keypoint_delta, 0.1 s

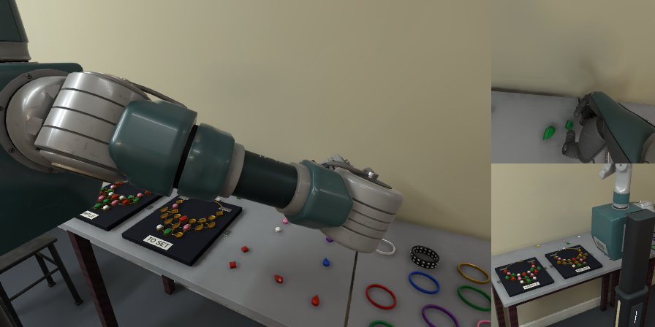R 309 480 671, 0 100 -1, 88 1 48, 16, tips 17 25 106, 17 69 108, 6 44 74, -10 41 66, -22 39 60. Base. Camera 491, -1 39 92, 100 3 0

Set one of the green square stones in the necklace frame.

R500506500507499504494499498t501505500i501495500m500500499l500500500 B500500500
